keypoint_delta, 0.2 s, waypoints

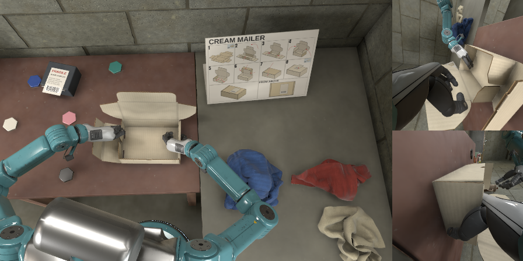R -80 1359 436, -3 72 69, -100 -2 -2, 30, tips 15 24 124, 21 69 126, 4 69 126. L -303 1235 427, 17 82 55, -99 14 10, 11, tips 17 -29 106, 18 -65 108, 7 -43 72. Base. Camera 1384, 0 95 32, 100 0 0

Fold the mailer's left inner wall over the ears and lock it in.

R501507498504496502495496502t499501500i500500500m500500500 L501501501495501499504500498t501500500i500500500m500499502 B500500500
